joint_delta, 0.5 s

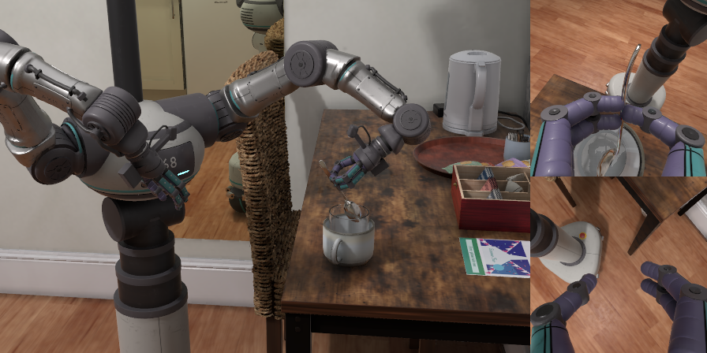R joints 159 29 26 107 -5 -58 6, 300 -101 190, -5 50 -86, 98 19 6, 32, tips 0 -22 97, 8 22 96, -8 22 97. L joints 130 19 -6 67 29 -103 -45, 336 197 152, -41 -71 -57, -88 46 7, 0, tips 0 7 85, 8 -2 84, -8 -2 84. Torso joints 176. Camera 1194 -589 600, -75 56 -35, 61 80 -2

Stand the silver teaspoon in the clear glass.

R500500500500500500500501m500500500 L442509511509494551463500t500488487i500506498m500506497
